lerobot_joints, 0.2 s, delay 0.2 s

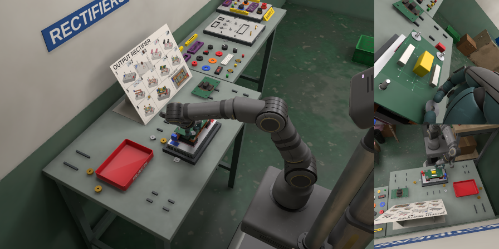R joints -17 24 -4 86 -30 89 124, 472 2 103, 0 0 -100, -25 -97 0, 8, tips 15 24 91, 16 52 92, 6 37 53. Torso joints 421. Base. Camera 65 777 1032, 35 -62 -71, -87 -49 0
{"j1.pos": -17.3, "j2.pos": 23.9, "j3.pos": -4.3, "j4.pos": 86.4, "j5.pos": -30.3, "j6.pos": 89.0, "j7.pos": 123.7, "grip.pos": 10, "thumb_x.pos": 15.0, "thumb_y.pos": 23.7, "thumb_z.pos": 90.9, "index_x.pos": 15.9, "index_y.pos": 51.8, "index_z.pos": 92.0, "middle_x.pos": 5.7, "middle_y.pos": 37.2, "middle_z.pos": 53.4, "t1.pos": 420.9, "forward.pos": 0.0, "left.pos": 0.0, "turn_left.pos": 0.0}

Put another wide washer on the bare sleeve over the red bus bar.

{"j1.pos": -17.3, "j2.pos": 24.4, "j3.pos": -4.3, "j4.pos": 87.1, "j5.pos": -30.3, "j6.pos": 87.9, "j7.pos": 124.2, "grip.pos": 0, "thumb_x.pos": 15.1, "thumb_y.pos": 28.8, "thumb_z.pos": 88.0, "index_x.pos": 16.3, "index_y.pos": 44.8, "index_z.pos": 88.6, "middle_x.pos": 5.7, "middle_y.pos": 36.8, "middle_z.pos": 53.7, "t1.pos": 420.9, "forward.pos": -0.1, "left.pos": 0.0, "turn_left.pos": 0.0}
